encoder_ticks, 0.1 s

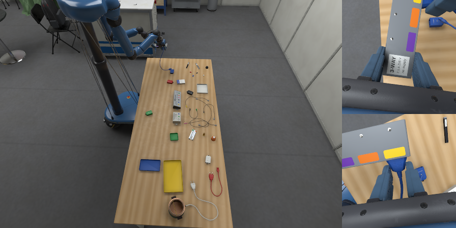R joints -13 8 106 2 -91 148, 542 -98 1039, 37 12 -92, 69 -71 18, 26. L joints -22 -6 112 7 -64 154, 497 17 1030, 57 -35 -74, -68 -71 -18, 49. Torso joints 845. Base. Camera -205 -1678 2206, 28 53 -80, 88 -47 -1
1897,2134,3250,2072,1017,3728,26,1794,1978,3322,2130,1315,3798,49,845,0,0,2048

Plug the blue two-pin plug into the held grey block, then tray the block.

1897,2134,3251,2072,1016,3729,37,1792,1979,3322,2126,1316,3805,40,845,0,0,2048
